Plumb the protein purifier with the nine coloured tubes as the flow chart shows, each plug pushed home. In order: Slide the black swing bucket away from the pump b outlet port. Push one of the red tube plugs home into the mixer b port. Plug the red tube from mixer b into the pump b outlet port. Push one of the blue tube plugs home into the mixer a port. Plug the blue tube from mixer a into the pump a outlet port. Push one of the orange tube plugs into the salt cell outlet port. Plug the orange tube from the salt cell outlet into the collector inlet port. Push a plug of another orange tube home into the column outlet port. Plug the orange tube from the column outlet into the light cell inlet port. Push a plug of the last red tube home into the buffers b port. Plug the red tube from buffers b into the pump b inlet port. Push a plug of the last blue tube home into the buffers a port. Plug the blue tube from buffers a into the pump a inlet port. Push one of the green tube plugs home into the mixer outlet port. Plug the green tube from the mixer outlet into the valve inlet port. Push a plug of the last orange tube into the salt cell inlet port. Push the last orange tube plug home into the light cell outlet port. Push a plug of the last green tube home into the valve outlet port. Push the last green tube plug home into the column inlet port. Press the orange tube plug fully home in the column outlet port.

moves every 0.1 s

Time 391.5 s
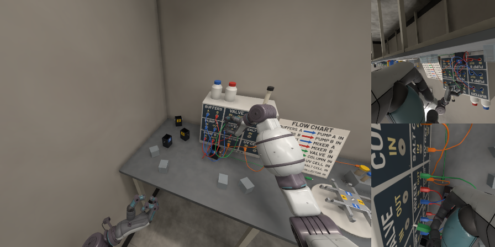C535 R558618418439523576513597481000t525547633i528564636m509554588e603635286 L460652325538429559414449494007t524461633i526423635m509446593e408653178

R503498502
R505497504
R505497504
R503499504
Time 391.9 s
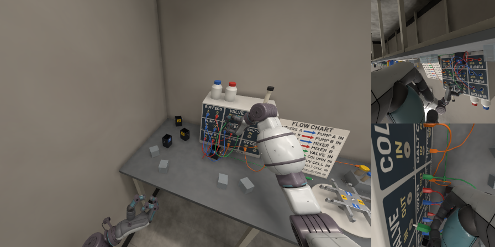C535 R560617419440523576513597481000t525547633i528564636m509554588e603634287 L460652325538429559414449494007t524461633i526423635m509446593e408653178

R502500503
R502500503
hold
hold
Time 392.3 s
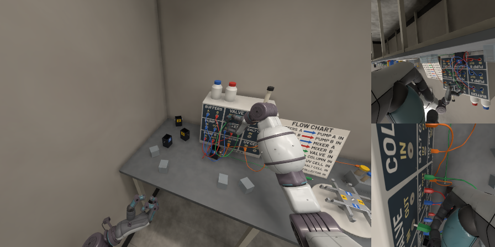C535 R560617420439523576513597481000t524547633i528564636m509554588e603634288 L460652325538429559414449494007t524461633i526423635m509446593e409653178

R504500501
R506499500
R508498499m500500501
R508499500
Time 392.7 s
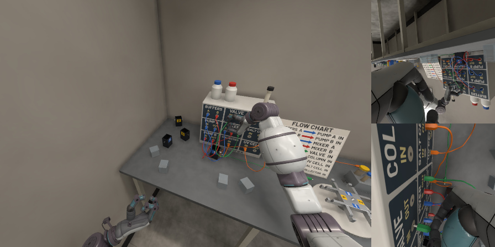C535 R562616419440523576513597481000t524547633i528564636m509554588e604634287 L460652325538429559414449494007t524461633i526423635m509446593e409653178

R506500501
hold
Rt500505498
R502500502t500506497i501494496m500501499
